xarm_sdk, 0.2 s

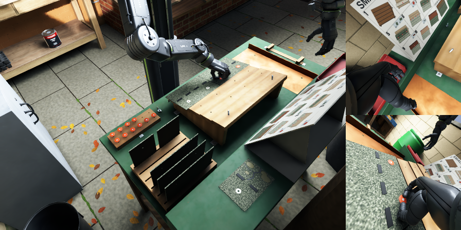R 378 -3 891, 19 1 -98, 73 66 15, 4, tips 12 27 89, 16 50 89, 5 37 56, -8 35 50, -18 34 46. L 614 280 1037, -34 0 -94, -88 34 32, 60, tips 12 -3 105, 18 -75 105, 3 -76 105, -10 -76 102, -23 -76 91. Base. Camera 892 -677 1625, -53 38 -76, 65 75 -8
right.set_servo_cartesian([378.1, -3.0, 891.1, 171.1, 6.8, 131.1])
right.set_gripper_position(43)
right.move_thumb(11.7, 26.6, 88.7)
right.move_index(16.0, 50.0, 89.4)
right.move_middle(5.4, 36.5, 56.2)
right.move_ring(-8.0, 34.8, 49.9)
right.move_little(-17.6, 34.0, 45.5)
left.set_servo_cartesian([614.3, 279.7, 1037.2, 161.2, -6.5, -109.0])
left.set_gripper_position(634)
left.move_thumb(12.4, -2.8, 104.8)
left.move_index(17.7, -75.3, 105.3)
left.move_middle(3.5, -75.7, 105.1)
left.move_ring(-10.4, -76.4, 102.1)
left.move_little(-22.8, -76.5, 91.2)
base.move(0.0, 0.0, 0.0)

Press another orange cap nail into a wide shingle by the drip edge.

right.set_servo_cartesian([380.7, -4.2, 884.4, 171.5, 7.1, 130.9])
right.set_gripper_position(6)
right.move_thumb(14.7, 28.5, 88.8)
right.move_index(16.0, 46.8, 89.4)
right.move_middle(5.4, 36.3, 57.3)
right.move_ring(-8.1, 34.6, 51.5)
right.move_little(-17.2, 33.4, 46.4)
left.set_servo_cartesian([615.6, 279.9, 1036.5, 161.1, -6.5, -109.0])
left.set_gripper_position(633)
left.move_thumb(12.6, -3.5, 104.7)
left.move_index(17.7, -75.5, 105.3)
left.move_middle(3.5, -75.8, 105.2)
left.move_ring(-10.4, -76.2, 102.1)
left.move_little(-23.1, -77.9, 91.3)
base.move(0.1, 0.0, 0.0)
